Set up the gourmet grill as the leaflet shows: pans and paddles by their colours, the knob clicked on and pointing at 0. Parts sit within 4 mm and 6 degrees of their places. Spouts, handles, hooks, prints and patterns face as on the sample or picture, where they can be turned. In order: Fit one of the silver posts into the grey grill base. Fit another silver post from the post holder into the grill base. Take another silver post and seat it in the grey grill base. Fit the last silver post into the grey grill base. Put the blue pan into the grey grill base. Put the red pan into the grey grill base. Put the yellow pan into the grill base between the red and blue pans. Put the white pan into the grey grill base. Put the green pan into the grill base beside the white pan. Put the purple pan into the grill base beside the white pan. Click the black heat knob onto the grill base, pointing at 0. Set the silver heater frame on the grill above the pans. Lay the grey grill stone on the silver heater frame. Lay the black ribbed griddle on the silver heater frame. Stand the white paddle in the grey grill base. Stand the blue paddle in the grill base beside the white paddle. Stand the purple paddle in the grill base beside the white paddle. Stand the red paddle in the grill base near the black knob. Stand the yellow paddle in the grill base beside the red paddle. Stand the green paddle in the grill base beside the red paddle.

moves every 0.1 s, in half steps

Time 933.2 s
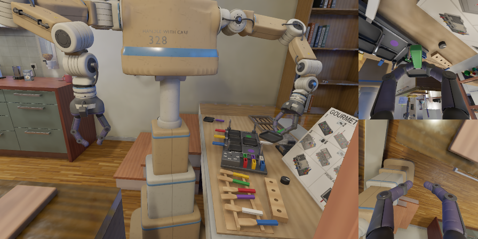C521 R435573384500600500404500473023t500480646i500520646e389479396 L617587448456586476547499412011t500513645i500485646e632481497

L507496610500536503500
L507496610500536503500
L507498610499536502500
L507500610499536502500
L505502609502534501500
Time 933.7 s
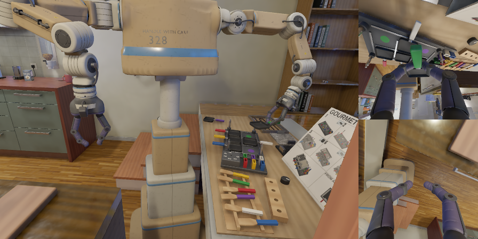C521 R435573384500600500404500473023t500480646i500520646e389479396 L619587477449585491516499401011t500513645i500485646e632474499

L505516606502536501500
L505536596500536500500
L504560578500536500500
L502576557502532501500
L499578534502528501500
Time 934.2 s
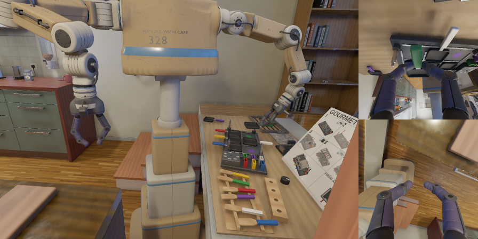C521 R435573384500600500404500473023t500480646i500520646e389479396 L621601498447584507486500401011t500513645i500485646e631487500

L497568518500524500500
L496548505500518500500
L496528499501512498500
L497514498501506498500
L497506500
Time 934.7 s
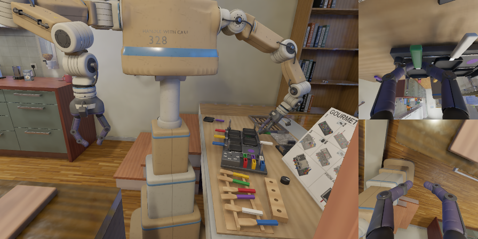C521 R435573384500600500404500473023t500480646i500520646e389479396 L621611499448584514474500403011t500513645i500485646e627503496

hold
hold
hold
L499504502502502501500
L500510500503502502500
L498516499503502502500
